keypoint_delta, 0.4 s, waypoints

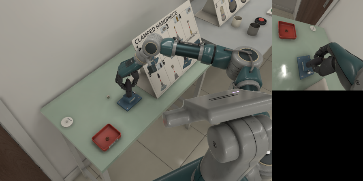R -52 751 650, 1 100 0, -99 1 -12, 21, tips 15 29 124, 24 64 126, 6 65 125, -10 40 59, -21 40 54. Base. Camera 864, -2 77 64, 100 3 0

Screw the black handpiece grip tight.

R500501499482500481519500518t501512497i498491497m500493497r500501498l500501498 B500500500
